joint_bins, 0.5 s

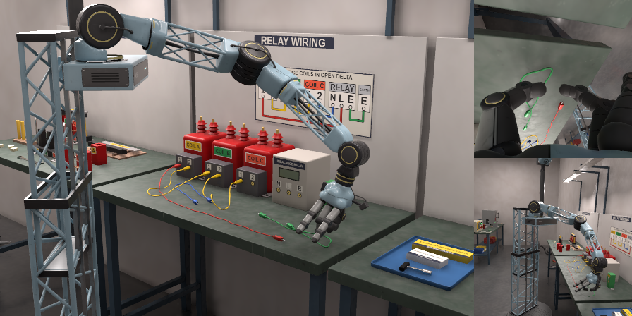R joints -18 102 -54 57 -110 -69 -85, 772 -73 52, -29 4 -96, -61 -78 15, 22, tips 0 -24 158, 30 124 157, 0 21 160, -30 123 159. Torso joints 930. Base. Camera 459 -1898 763, 1 97 -24, 100 -1 0

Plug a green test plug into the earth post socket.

95 97 142 194 143 132 126 37 128 128 128 128 128 128 128 128 128 128 128 128 128 128 128 128
